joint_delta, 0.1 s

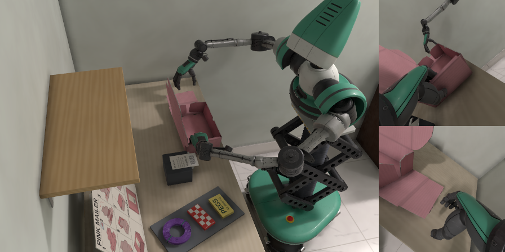R joints 34 70 -19 91 82 -60 -1, 549 -416 72, -6 16 -99, 99 16 -3, 73, tips 15 3 124, 21 91 126, 4 90 125, -12 91 122, -28 93 108. L joints 75 30 -73 65 124 -62 -83, 574 24 38, 3 -35 -94, 12 93 -34, 2, tips 17 -41 122, 18 -60 125, 5 -58 124, -12 -58 120, -26 -56 109. Torso joints 199. Base. Camera 885 1207 1285, -16 -72 -67, -98 21 0

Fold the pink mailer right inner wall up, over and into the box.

R432524512522507551539499t500500500i500500500m500500500r500500499l500500500 L499500501499502500498498t497479490i502521491m500512493r499500500l500500500 B500500500
